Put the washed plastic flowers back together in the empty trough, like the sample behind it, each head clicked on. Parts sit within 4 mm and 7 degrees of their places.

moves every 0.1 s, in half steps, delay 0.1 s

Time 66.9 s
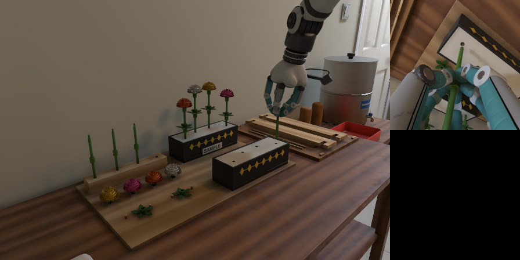C520 R558562465486597518407494463008t500489646i512497647m507510646r493510647l489497647e590439376

hold
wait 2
R500496497
hold
hold
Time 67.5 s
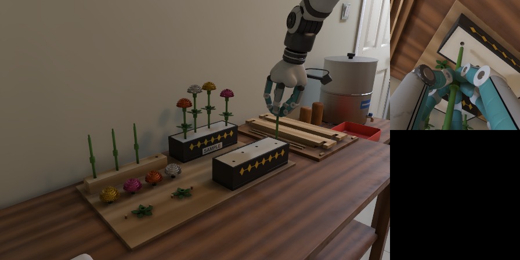C520 R558561465486597518407494464008t500489646i512497647m508510646r493510647l489497647e590439376

hold
R501504498
R503510500500500503500
R503514500
R503516497
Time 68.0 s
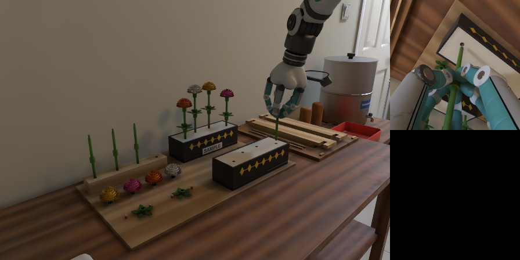C520 R558563465485597518407493464008t500489646i512497647m508510646r493510647l489497647e590439376

R503518497
R501522498
R501532498
R501540498
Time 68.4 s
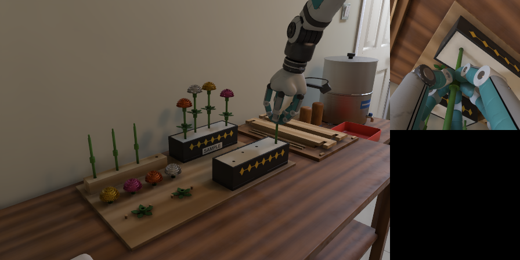C520 R558568465485597518407493464008t500489646i512497647m508510646r493510647l489497647e589441378

R503542497
R501540498
R501532498
R500520497
